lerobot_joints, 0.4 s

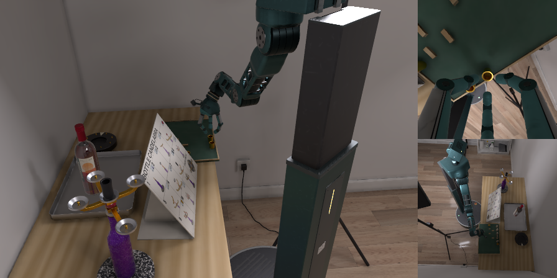R joints 27 32 57 39 -96 80, 515 -145 77, 0 0 -100, -26 -97 0, 36, tips 0 -27 153, 23 13 152, -22 13 153. Torso joints 729. Base. Camera -511 856 901, 61 -59 -52, -70 -71 -2
{"j1.pos": 27.1, "j2.pos": 31.5, "j3.pos": 56.5, "j4.pos": 39.3, "j5.pos": -96.4, "j6.pos": 79.7, "grip.pos": 24, "thumb_x.pos": 0.0, "thumb_y.pos": -26.6, "thumb_z.pos": 152.6, "index_x.pos": 23.0, "index_y.pos": 13.3, "index_z.pos": 152.4, "middle_x.pos": -22.3, "middle_y.pos": 12.9, "middle_z.pos": 152.5, "t1.pos": 729.2, "forward.pos": 0.0, "left.pos": 0.0, "turn_left.pos": 0.0}

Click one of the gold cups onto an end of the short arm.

{"j1.pos": 26.8, "j2.pos": 34.0, "j3.pos": 44.0, "j4.pos": 38.8, "j5.pos": -88.3, "j6.pos": 72.9, "grip.pos": 20, "thumb_x.pos": 0.0, "thumb_y.pos": -22.6, "thumb_z.pos": 152.6, "index_x.pos": 20.0, "index_y.pos": 11.8, "index_z.pos": 152.4, "middle_x.pos": -19.3, "middle_y.pos": 10.9, "middle_z.pos": 152.5, "t1.pos": 729.3, "forward.pos": 0.0, "left.pos": 0.0, "turn_left.pos": 0.0}
